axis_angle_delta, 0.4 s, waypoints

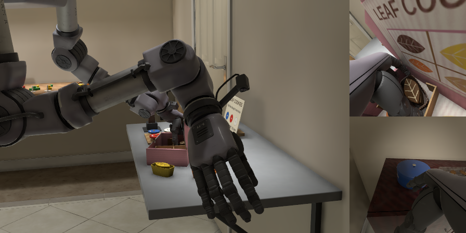R 479 -304 991, 50 -7 -86, -11 -99 2, 96, tips 15 -12 123, 26 105 124, 5 106 125, -16 106 122, -40 102 103. L 313 578 822, 14 -10 -99, -55 -83 0, 52, tips 15 -1 125, 25 -91 126, 5 -44 68, -11 -41 61, -27 -38 55. Base. Camera 421 -911 1247, -9 97 -21, 100 9 -3

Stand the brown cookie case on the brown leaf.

right thumb: 0.0 0.0 0.0
left position: 0.0 0.0 0.3; gripper: 5.2; thumb: 0.0 0.1 0.0; index: 0.0 -0.1 0.0; middle: 0.0 0.0 0.0; ring: 0.0 0.0 0.1; little: 0.0 0.0 0.0
base: 0.0 0.0 0.0
